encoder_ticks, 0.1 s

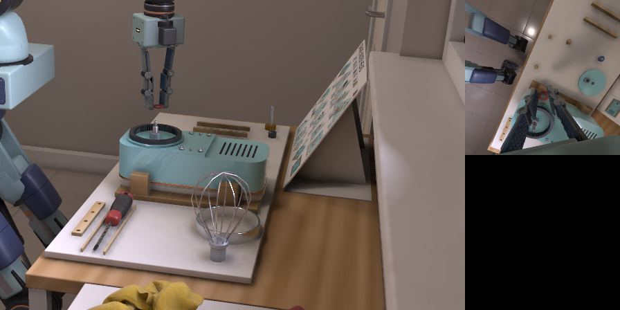R joints -2 14 2 132 0 34 55, 374 26 894, 0 1 -100, 78 63 0, 24. Torso joints 329. Base. Camera 685 -1514 1366, -8 93 -35, 99 11 6
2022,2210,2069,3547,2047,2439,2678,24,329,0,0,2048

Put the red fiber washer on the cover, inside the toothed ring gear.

2083,2200,2043,3521,2047,2474,2595,19,329,0,0,2048
